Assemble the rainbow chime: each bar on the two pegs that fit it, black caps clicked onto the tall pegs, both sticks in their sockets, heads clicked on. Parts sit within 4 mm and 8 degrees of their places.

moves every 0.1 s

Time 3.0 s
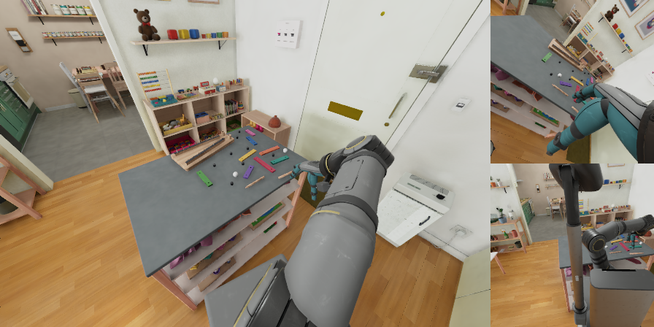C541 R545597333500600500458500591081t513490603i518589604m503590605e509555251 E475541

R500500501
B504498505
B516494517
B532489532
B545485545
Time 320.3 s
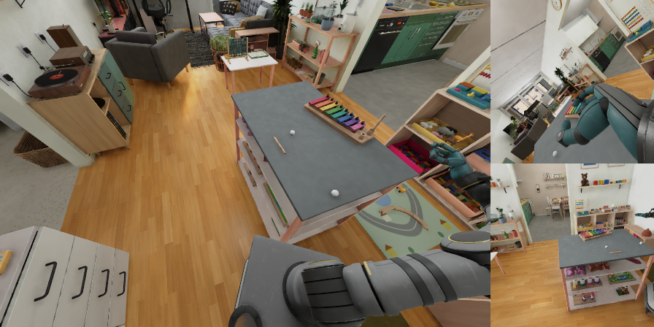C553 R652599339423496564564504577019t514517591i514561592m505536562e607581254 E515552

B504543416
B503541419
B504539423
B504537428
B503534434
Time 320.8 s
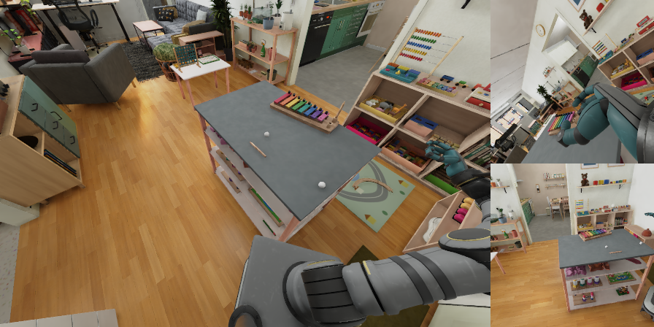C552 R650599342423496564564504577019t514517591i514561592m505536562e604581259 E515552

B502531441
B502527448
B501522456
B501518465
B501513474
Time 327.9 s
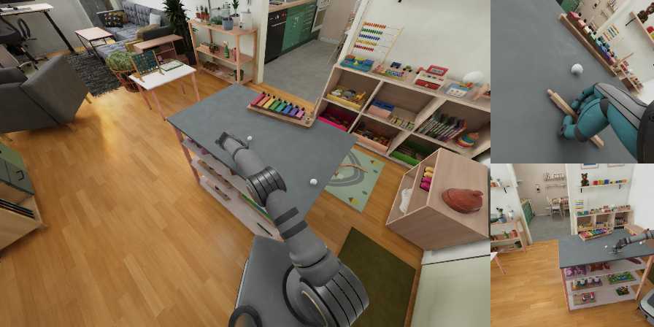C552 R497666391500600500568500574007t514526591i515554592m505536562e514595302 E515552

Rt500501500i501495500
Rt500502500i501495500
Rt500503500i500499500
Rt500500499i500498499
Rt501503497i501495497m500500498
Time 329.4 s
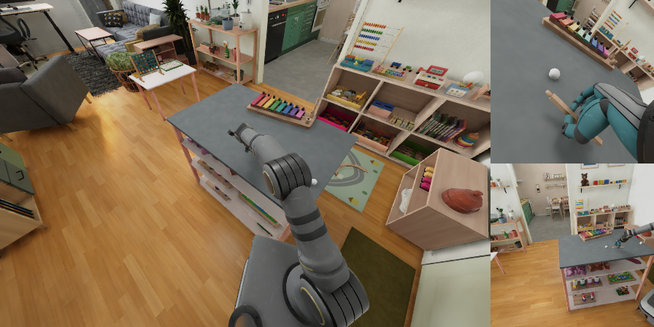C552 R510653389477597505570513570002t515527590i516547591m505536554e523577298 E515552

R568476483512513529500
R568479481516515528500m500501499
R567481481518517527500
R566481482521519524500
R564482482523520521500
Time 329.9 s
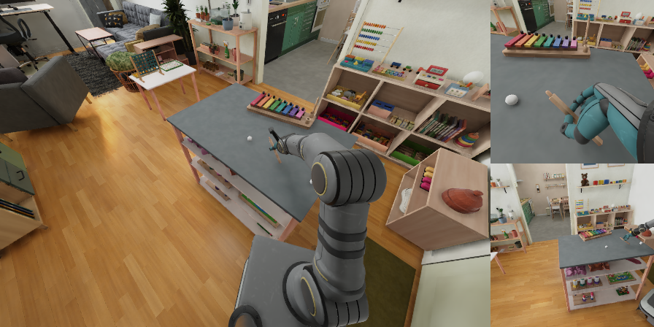C552 R537644383447576538578525558002t515527590i516547591m505537553e541558285 E515552

R562482483525520517500
R562483483526521514500
R562482483528522510500e500495491
R562482483529523507500
R562481483529524503500
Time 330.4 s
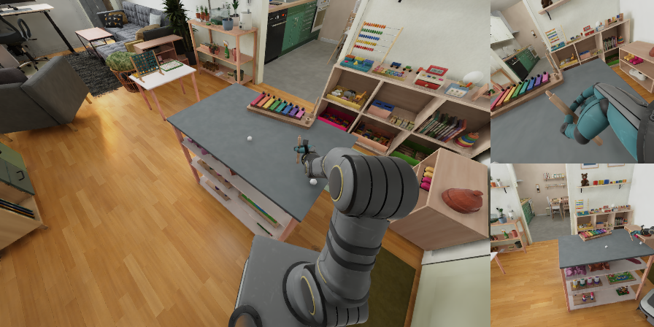C552 R564635376455542579589520540002t515527590i516547591m505537553e545554279 E515552

R564481484528524500500
R564481484527524497500
R563482485526523495500
R557486486522521494500
R549492489517518494500
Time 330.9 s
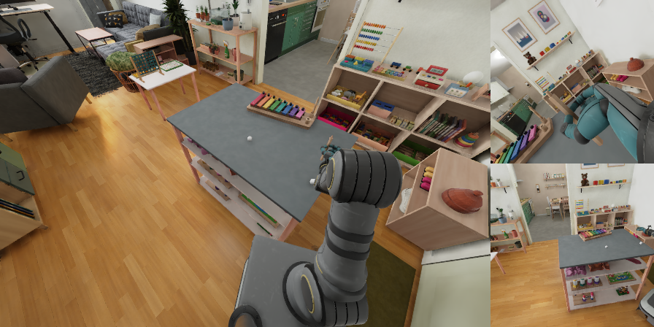C552 R591627370487510599599505513002t515527590i516547591m505537553e547557285 E515552

R535496492511513495500
R521498496507509496500
R510499498504505498500
hold
hold
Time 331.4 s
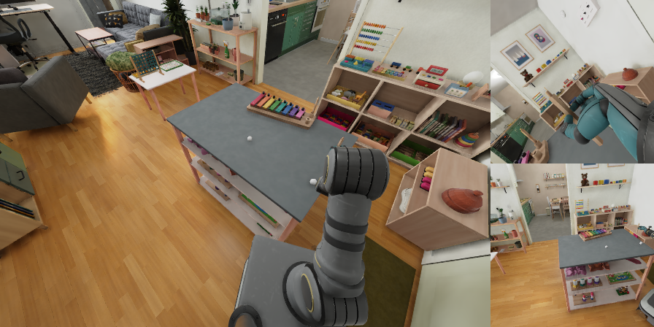C552 R599626368498501600600500502002t515527590i516547591m505537553e548561290 E515552

hold
hold
hold
hold
R500501501
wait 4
B500499502
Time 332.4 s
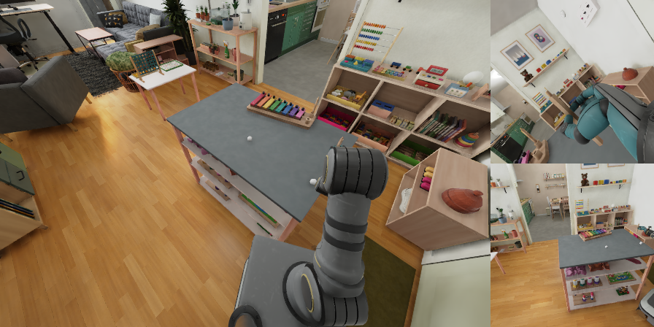C552 R598626369498501600600500502002t515527590i516547591m505537553e548561290 E515552

B500496509
Rt502508496i501495498 B500491518
B501486528
B501482537
B501478546
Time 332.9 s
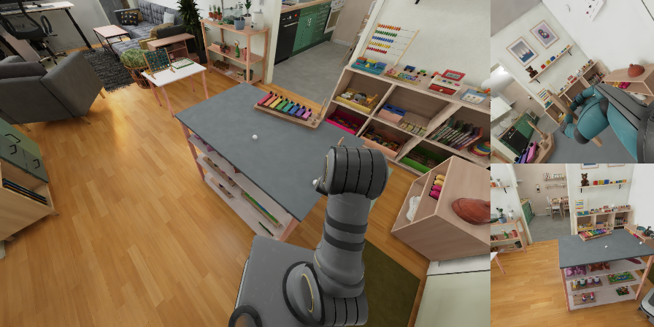C552 R598626369498501600600500502002t516528590i516547592m505537553e548561290 E515552

B502474554
Rt501508497i501492497 B503470561
B503467568
B503464574
B503462578
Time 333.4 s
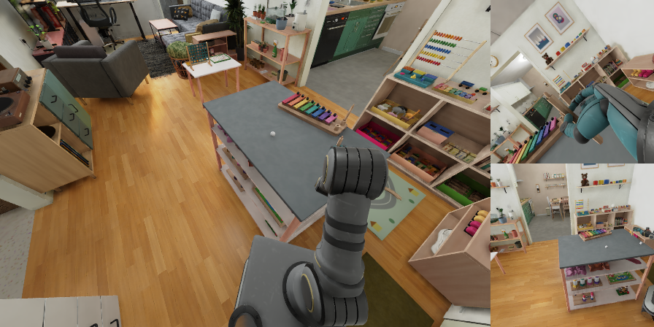C552 R598626369498501600600500502002t516528590i517547593m505537553e548561290 E515552

B504460582
B504459585
B504459586
R503499494 B506458589
B505457586
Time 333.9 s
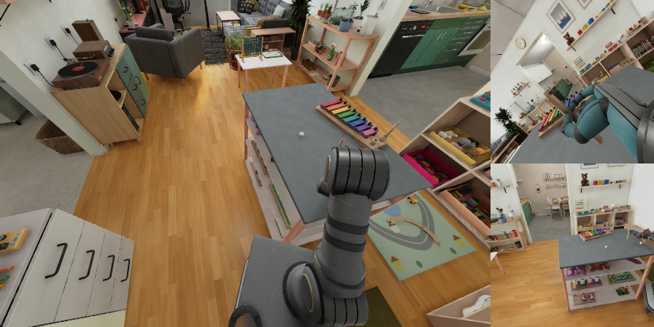C553 R601626365498502600600500502002t516528590i517547593m505537553e551561285 E515552

B504458584
B504461581
Ri500492495 B503464577
B503466573
B503468567
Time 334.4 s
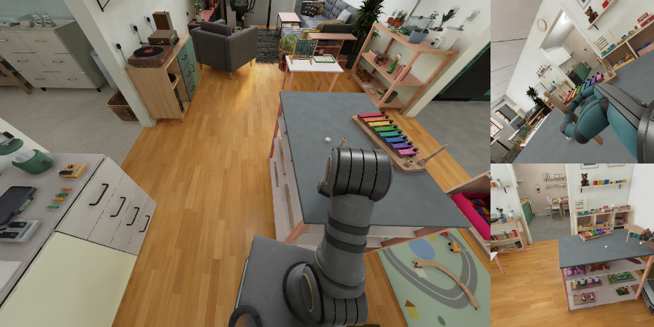C553 R600626365498501600600500502002t516528590i516547592m505537553e551560285 E515552

B502471560
B501475552
B501479545
B501483536
B501487527
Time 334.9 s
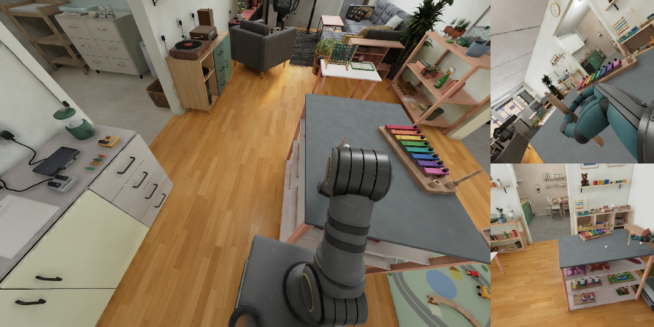C553 R600626365498501600600500502002t516528590i516547592m505537553e551560285 E515552

B501491517
B500496508
B500494502
B501484500
B503469500
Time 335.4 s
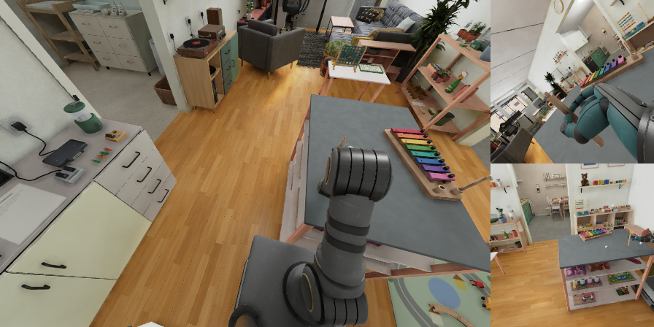C553 R601625365498502600600499502002t516528590i516547592m505537553e553560285 E515552

B504457500
B505447500
B506438502
B507433502
B506433501
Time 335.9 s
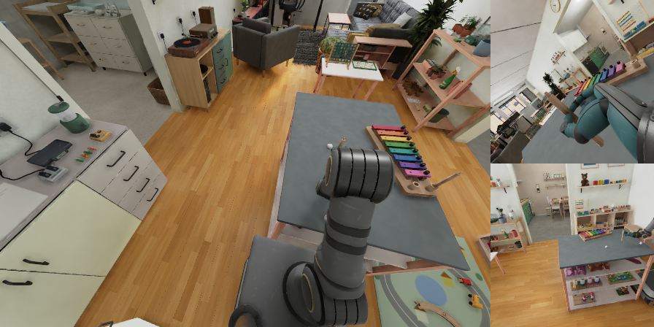C553 R597626363498501600600500502002t516528590i516547592m505537553e547560282 E515552

B506436500
B506441500
B505448500
B504457501
B503469501
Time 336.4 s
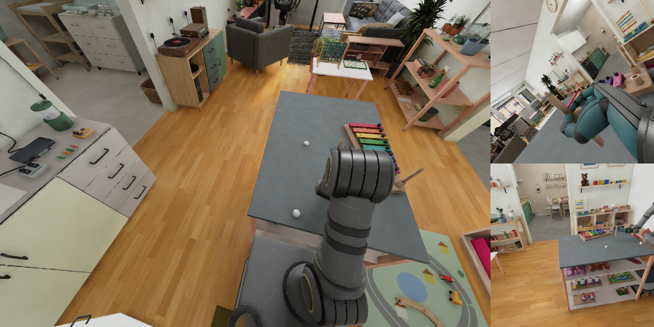C553 R596627363498501600600500502002t516528590i516547592m505537553e545560281 E515552

B502482500
hold
hold
hold
hold
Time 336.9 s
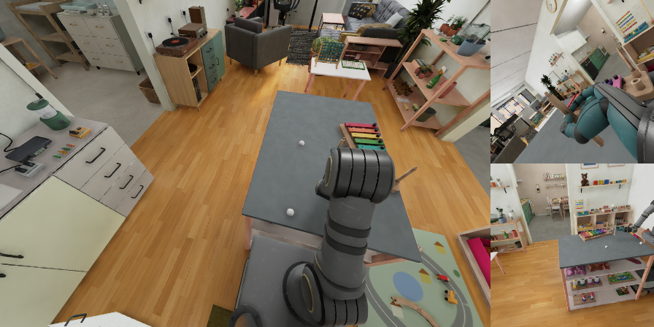C553 R597626363498501600600500502002t516528590i516547592m505537553e546560281 E515552

hold
R504493496
R510487493500501500500
R524484487501503501500
R538488481501504501500
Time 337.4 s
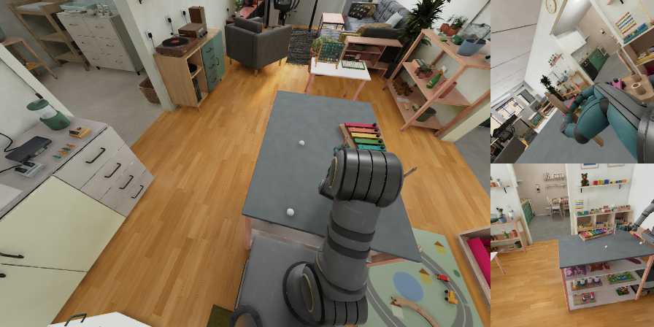C553 R600623361499501600600500501002t516528590i516547592m505537553e547558278 E515552

R550495476501505501500
R556500473501506501500
R558504472502506502500
R559506472502507502500
R559507471501507502500
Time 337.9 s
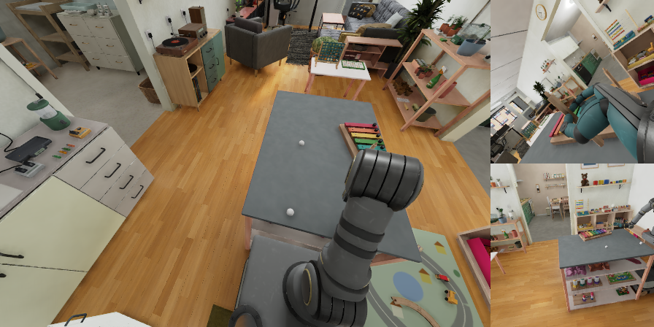C553 R623623351507499600600503493002t516528590i516547592m505537553e556560279 E515552

R557508472501506501500e524522519
R550511475501505501500
R541514480501504501500
R528516486
R516515491500502500500
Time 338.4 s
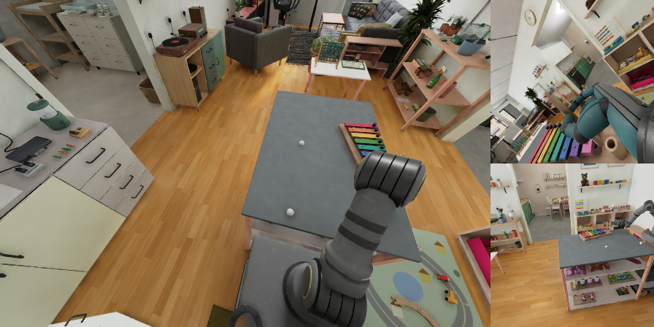C553 R643628342514498599599505486002t516528590i516547592m505537553e565566283 E515552

R506511495
R502506497
R500502498500501500500
hold
hold
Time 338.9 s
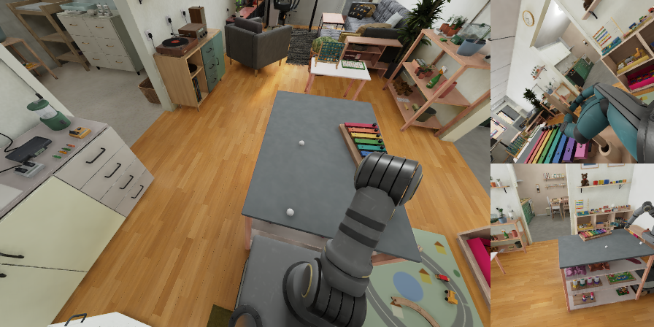C553 R645630341515498599599504485002t516528591i516547592m505537553e567569285 E515552

hold
hold
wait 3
R500500496t500507497i501492494
hold
hold
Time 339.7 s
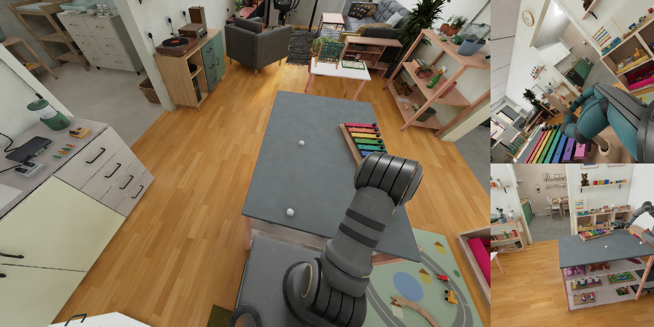C553 R645630340515498599599505485002t516527591i515546592m505537553e567568285 E515552

hold
hold
R500502499505500497500
R500504499509500494500
R500506499509500494500
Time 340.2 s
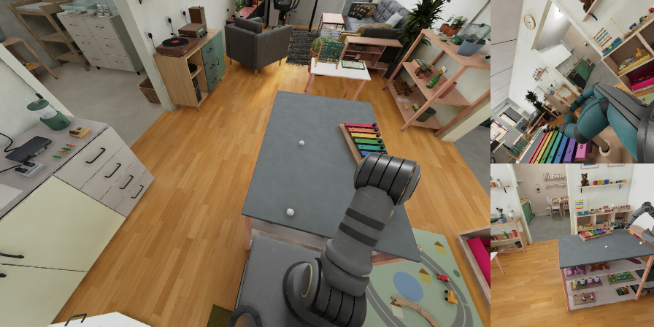C553 R645631340515493599599502485002t516527591i516546591m505537553e568571286 E515552

R499506499
R500506498
R500507498
R500508498
R500507498
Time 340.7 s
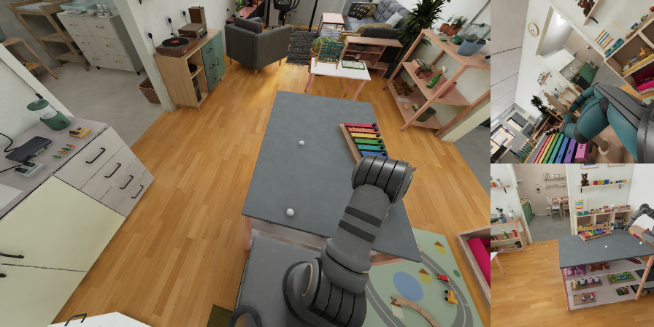C553 R645633341515488598599500485002t516527591i516546591m505537553e570575289 E515552

R499507498
hold
hold
hold
hold
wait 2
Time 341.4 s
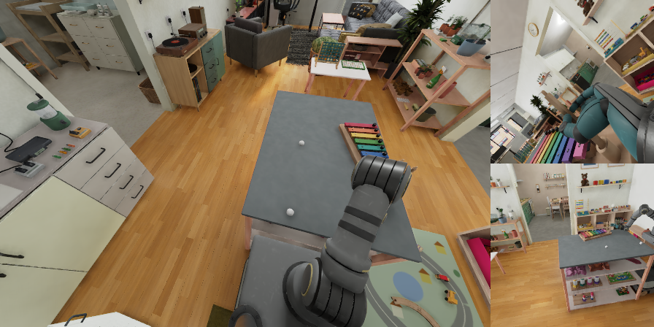C553 R645634340515488598599500485002t517527591i516546591m505537553e570575289 E515552

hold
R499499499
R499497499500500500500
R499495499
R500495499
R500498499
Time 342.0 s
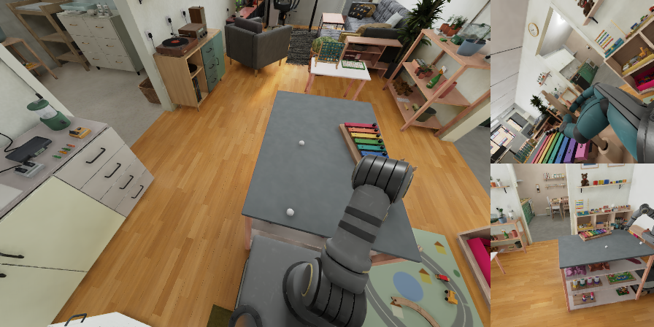C553 R645633341515488598599500485002t516527591i516546591m505537553e570574288 E515552

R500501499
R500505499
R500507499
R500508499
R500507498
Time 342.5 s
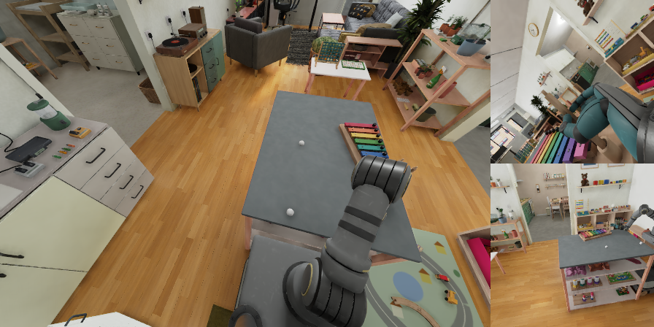C553 R645634341515488598599500485002t517527591i516546591m505537553e570576289 E515552

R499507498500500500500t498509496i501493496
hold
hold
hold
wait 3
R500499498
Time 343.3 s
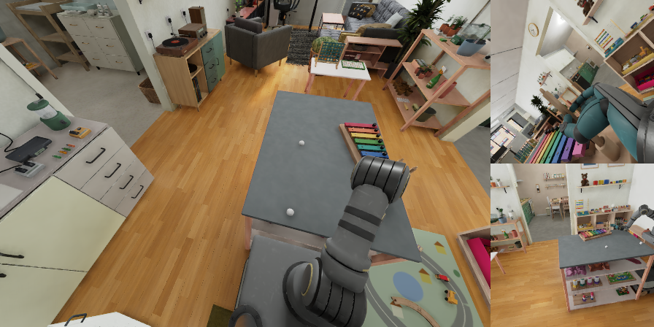C553 R645635341515488598599500485002t516527591i515546591m505537553e571577290 E515552

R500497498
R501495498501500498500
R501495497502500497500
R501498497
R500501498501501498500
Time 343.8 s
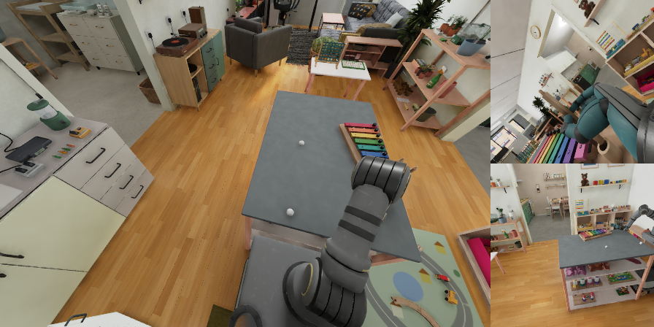C553 R645634341515486598599498485002t515527591i515547592m505537553e571576289 E515552

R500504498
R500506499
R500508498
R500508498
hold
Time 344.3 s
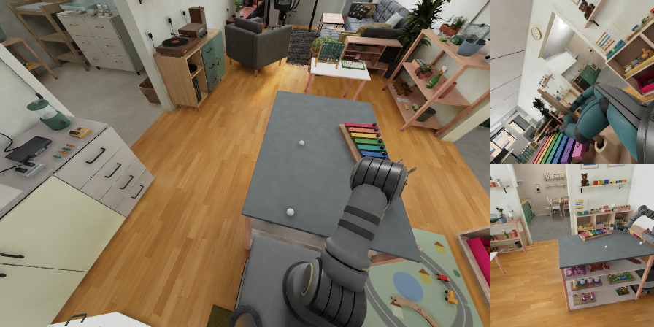C553 R645636341515486598599497484002t515527591i515547592m505537553e572578290 E515552

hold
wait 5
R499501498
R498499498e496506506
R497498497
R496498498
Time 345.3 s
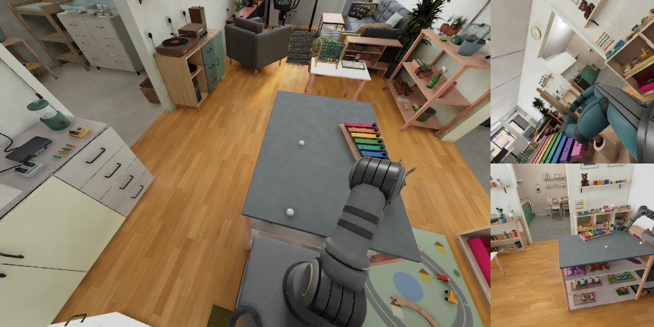C553 R645636341515486598599497484002t515528591i515547592m505537553e571579291 E515552

R497499498
R498501498
R499503498
R500505498
R500506498
